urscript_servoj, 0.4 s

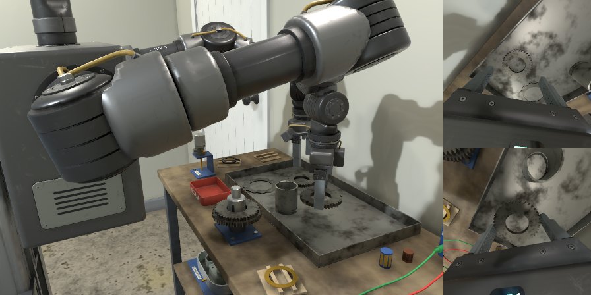R joints 105 8 -115 89 -67 16 34, 548 -85 90, 0 0 -100, 69 73 0, 92. L joints 101 2 -125 51 -69 29 86, 666 148 86, 1 0 -100, -83 -56 -1, 96. Torso joints 728. Base. Camera 57 -680 465, 36 87 -32, 92 -40 -5
servoj([1.8410, 0.1387, -2.0124, 1.5525, -1.1677, 0.2738, 0.5959]) # right
rq_move(41) # right
servoj([1.7646, 0.0405, -2.1764, 0.8959, -1.2024, 0.5112, 1.4933]) # left
rq_move(32) # left
set_torso([0.728])
set_base([0.000, 0.000, 0.0000])

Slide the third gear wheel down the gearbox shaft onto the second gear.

servoj([1.9216, 0.1099, -1.8690, 1.8988, -1.2113, 0.2506, 0.9664]) # right
rq_move(69) # right
servoj([1.7649, 0.0408, -2.1760, 0.8967, -1.2024, 0.5105, 1.4937]) # left
set_base([0.000, 0.000, 0.0001])
